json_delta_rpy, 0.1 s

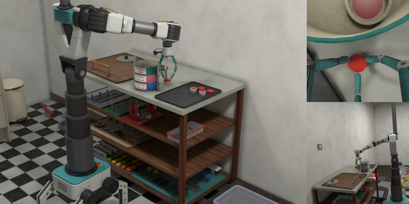R 617 -158 47, 0 0 -100, 86 50 0, 41, tips 0 -27 200, 23 13 200, -23 13 200. Base. Camera -1442 -1841 995, 69 61 -39, 66 -75 0

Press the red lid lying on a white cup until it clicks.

{"arm": {"grip": 0.12}}
